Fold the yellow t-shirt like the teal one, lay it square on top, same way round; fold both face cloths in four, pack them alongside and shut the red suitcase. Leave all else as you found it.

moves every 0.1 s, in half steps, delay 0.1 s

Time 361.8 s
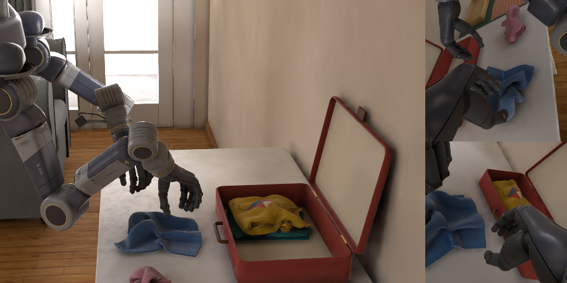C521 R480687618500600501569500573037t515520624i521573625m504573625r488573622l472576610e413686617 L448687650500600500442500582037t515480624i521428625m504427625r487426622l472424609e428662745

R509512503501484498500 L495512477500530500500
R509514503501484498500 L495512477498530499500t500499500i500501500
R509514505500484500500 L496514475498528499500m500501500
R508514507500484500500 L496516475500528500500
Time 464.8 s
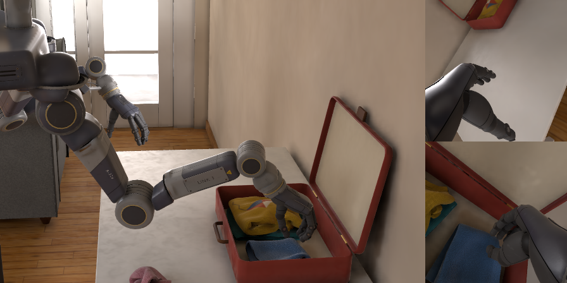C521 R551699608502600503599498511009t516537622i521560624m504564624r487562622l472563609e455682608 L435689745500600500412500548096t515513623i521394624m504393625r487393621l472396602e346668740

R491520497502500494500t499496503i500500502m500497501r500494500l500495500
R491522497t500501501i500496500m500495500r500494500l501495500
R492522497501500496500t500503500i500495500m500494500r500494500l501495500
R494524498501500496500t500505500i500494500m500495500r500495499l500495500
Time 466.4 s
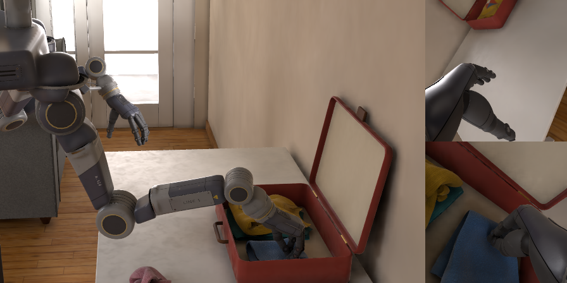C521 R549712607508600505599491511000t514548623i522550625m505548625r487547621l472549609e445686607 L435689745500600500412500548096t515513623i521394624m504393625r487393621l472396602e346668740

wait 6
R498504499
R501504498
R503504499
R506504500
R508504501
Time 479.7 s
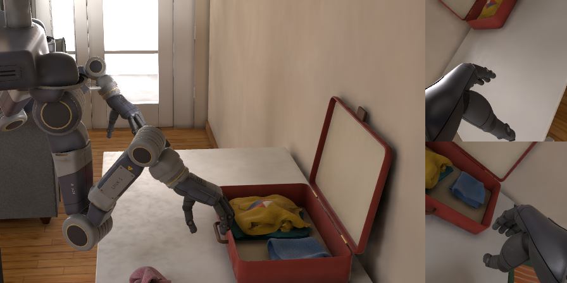C521 R499680581509600500600491503049t514515624i521579626m504579626r487580621l472582610e429692601 L435689745500600500412500548096t515513623i521394624m504393625r487393621l472396602e346668740

hold
hold
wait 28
B498501500
B489503500
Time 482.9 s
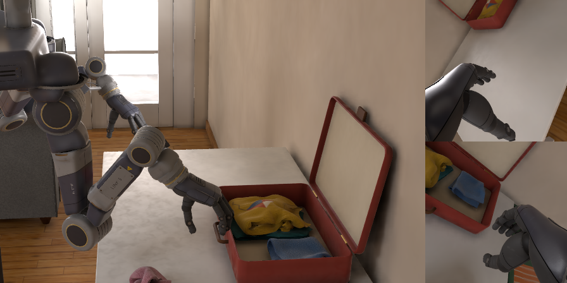C521 R498680581509600500600491503049t514515624i521579626m504579626r487580621l472582610e428692601 L435689745500600500412500548096t515513623i521394624m504393625r487393621l472396602e346668740

B475508499
B462512499
B452515499
B448516499
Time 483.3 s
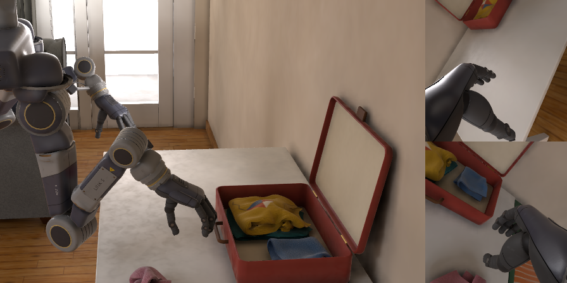C521 R482680579509600500600491503049t514515624i521579626m504579626r487580621l472582610e412692600 L419689744500600500412500548096t515513623i521394624m504393625r487393621l472396602e330668739

B450516499
B457513499
B468509499
B483505500
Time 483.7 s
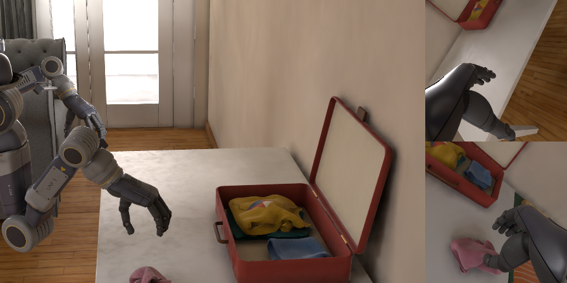C521 R463680578509600500600491502049t514515624i521579626m504579626r487580621l472582610e395692598 L400689742500600500412500548096t515513623i521394624m504393625r487393621l472396602e314668738

hold
hold
hold
hold
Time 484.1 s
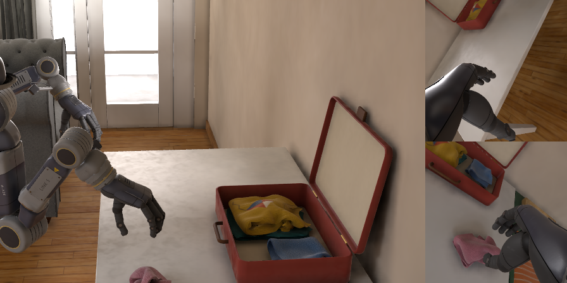C521 R462681578508600500600492502049t514515624i521579626m504579626r487580621l472582610e391692598 L399690742500600500412500548096t515513623i521394624m504393625r487393621l472396602e310668738

hold
hold
hold
hold
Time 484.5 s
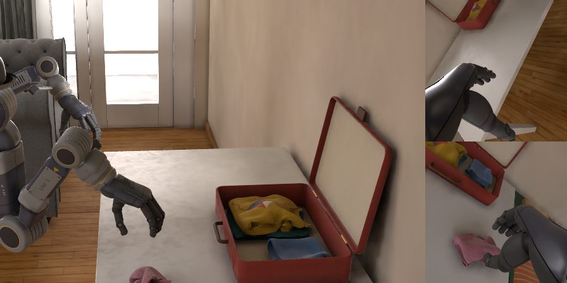C521 R461680578509600500600491502049t514515624i521579626m504579626r487580621l472582610e391692598 L398689742500600500412500548096t515513623i521394624m504393625r487393621l472396602e309668738

hold
hold
hold
hold
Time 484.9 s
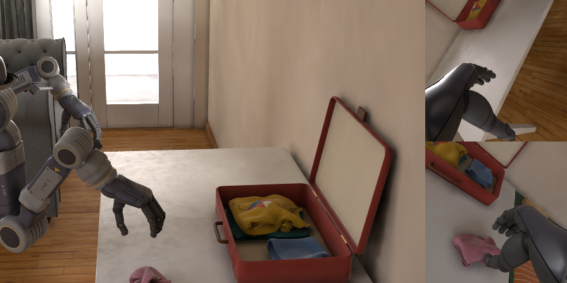C521 R461680578509600500600491502049t514515624i521579626m504579626r487580621l472582610e391692598 L398689742500600500412500548096t515513623i521394624m504393625r487393621l472396602e310668738

hold
hold
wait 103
R502500501499496502500
R506502502499492504500m500499500r500499500
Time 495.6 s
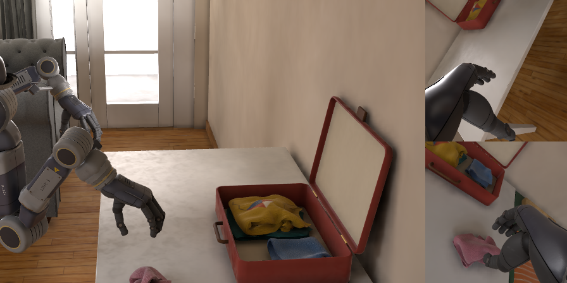C521 R461680578508600500600492504049t514515624i521579626m504579626r487580621l472582610e392691598 L398689742500600500412500548096t515513623i521394624m504393625r487393621l472396602e310668738

R511506506499488508500
R514506509499484510500t501500500i500499500l500499500
R516508510498480512500
R518510510499478515500t500502500i500498500m500499500r500499500l500498500
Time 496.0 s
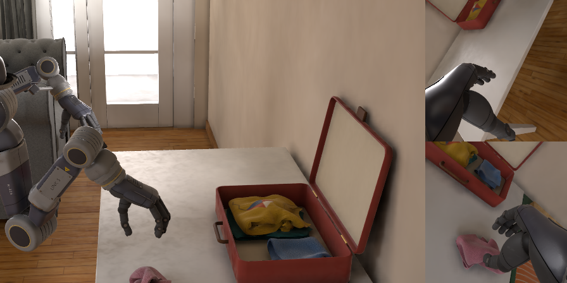C521 R464682580502600500599498513048t515515624i521578626m504578626r487579622l472581610e396691598 L398689742500600500412500548096t515513623i521394624m504393625r487393621l472396602e310668738

R519512513499476515500t500501500
R517512512497476514500
R517512512495478515500
R518514515493478514500t500501500r500499500
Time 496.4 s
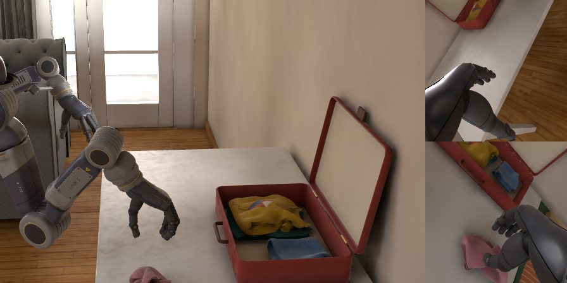C521 R468685583489599496594512533046t515516624i521577626m504578626r487578622l472580610e407687597 L398689742500600500412500548096t515513623i521394624m504393625r487393621l472396602e309668738

R518516515492476512500
R518516515492476512500
R518516515493478514500
R518518515493478514500m500499500e517492476
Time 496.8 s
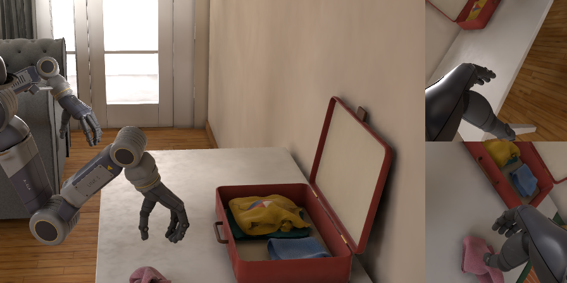C521 R472688586480597487585524548045t515517624i521577626m504578626r487577622l472580610e412685597 L398689742500600500412500548096t515513623i521394624m504393625r487393621l472396602e309668738

R515520512494476513500e509496456
R512520508494478513500e508494454
R508520507492478512500e509492456
R502522505491480514500e507492460
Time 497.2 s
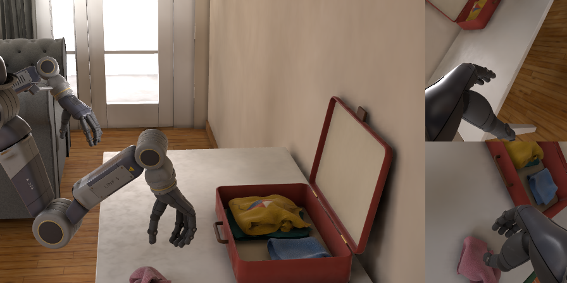C521 R475693588473593477572536560045t515517624i521577626m504577625r487577622l472580610e414684588 L398689742500600500412500548096t515513623i521394624m504393625r487393621l472396602e309668738

R501524503488482515500e511490463
R501524503484484516500e511488468
R499526502482486515500e512488472
R497526501484488516500e512488477
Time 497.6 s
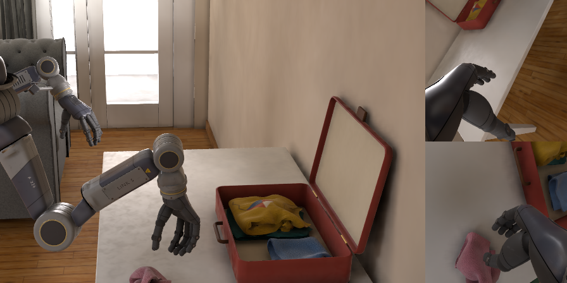C521 R475698588465586463559551563045t515517624i521577626m504577625r487577622l472580610e416681580 L398689742500600500412500548096t515513623i521394624m504393625r487393621l472396602e309668738

R496524501485490514500e512488483
R496522499485490512500e510490491
R496516499490492509500e508494494
R496510499494494506500e508496496
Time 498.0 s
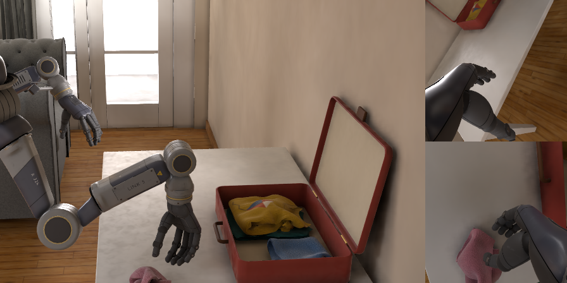C521 R474703588460578451549563561045t515517624i521577626m504577625r487577622l472580610e418679578 L398689742500600500412500548096t515513623i521394624m504393625r487393621l472396602e309668738

hold
R498500499
R498500499500500500500
hold
hold
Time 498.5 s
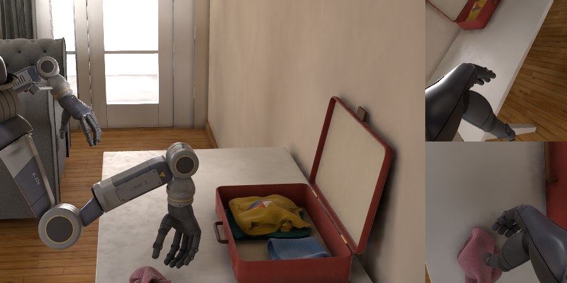C521 R474704588460576449547565560045t515517624i521577626m504577625r487577622l472580610e419679577 L398689742500600500412500548096t515513623i521394624m504393625r487393621l472396602e309668738

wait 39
R498500499500502500500t500499500m500501500
R499500497497504501500t500498500i500502500m500503500r500502500l500502500
R499502497497506503500e508492490
R499504497496506505500t500497500i500504500m500503500r500504500l500503500
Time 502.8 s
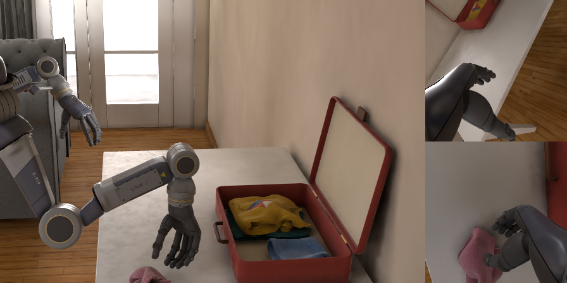C521 R474704588458575450548566558048t515516624i521578626m504579626r487579622l472581610e419679577 L398689742500600500412500548096t515513623i521394624m504393625r487393621l472396602e309668738

R498508495494508504500t500496500i500504500m500503500r500504500l500503500
R498510495494510504500l500503500e506494494
R498512495494510506500t500495500i500504500m500504500r500504500l500504500
R498512495494510506500
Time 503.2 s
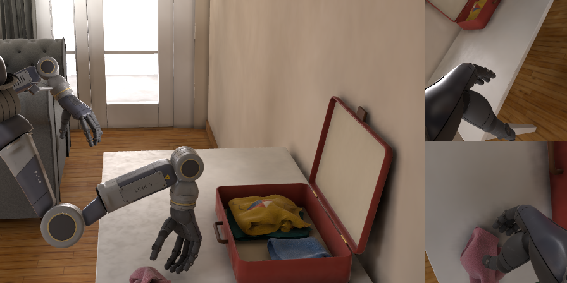C521 R473706587451571449548571552056t515512624i521582626m504582626r487583622l472585610e421677575 L398689742500600500412500548096t515513623i521394624m504393625r487393621l472396602e309668738

R494516498494508504500t500497500i500503500m500503500r500503500l500503500
R495516496494504504500
R492512493497502503500
R489504490
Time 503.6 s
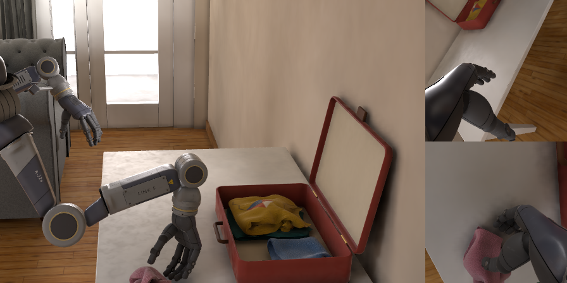C521 R472709586446567449548574547061t515509624i521585626m504585625r487586622l472588610e420678576 L398689742500600500412500548096t515513623i521394624m504393625r487393621l472396602e309668738

R486500487l500501499e490502486
R484498486e490498480
R484498484l501500500e491498478
R484500486e491498476
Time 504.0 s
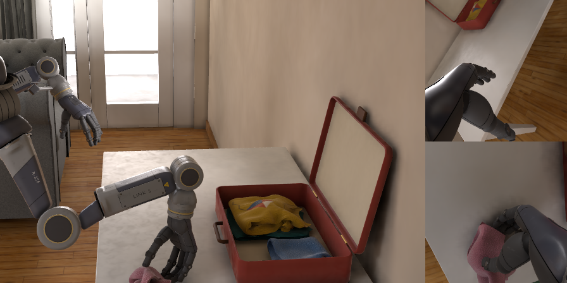C521 R469709583446567449548574547061t515509624i521585626m504585625r487586622l472589609e418678572 L398689742500600500412500548096t515513623i521394624m504393625r487393621l472396602e309668738

R485498488e493496478
R487498489l500499500e493496483
R490498492e496498488
R493498495e499498491
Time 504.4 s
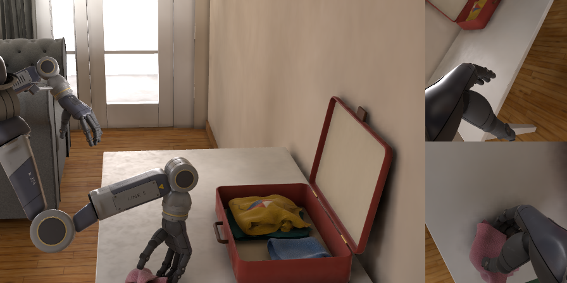C521 R467709581446567449548574547061t515509624i521585626m504585625r487586622l473587609e416678568 L398689742500600500412500548096t515513623i521394624m504393625r487393621l472396602e309668738

R497498497
hold
hold
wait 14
R500502500t500501500i500501500r500496500l500496500
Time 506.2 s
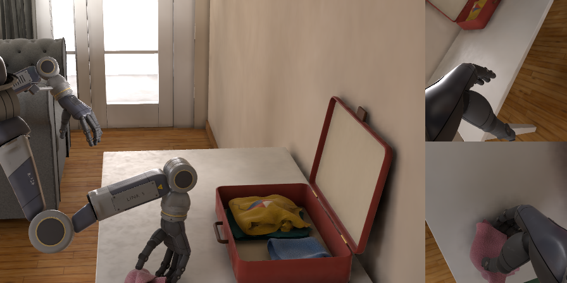C521 R466709581446567449548574547061t515509624i521585626m504585625r487586622l473588609e416677567 L398689742500600500412500548096t515513623i521394624m504393625r487393621l472396602e309668738

R500504500t501511499i500496499m500497499r500495500l500495500
R501506503t502525497i500489499m500493499
R501506503t503538491i499480497m501488498r500496500l500497500
R500504500t503534490i499480497m501487498r500494500l500494500
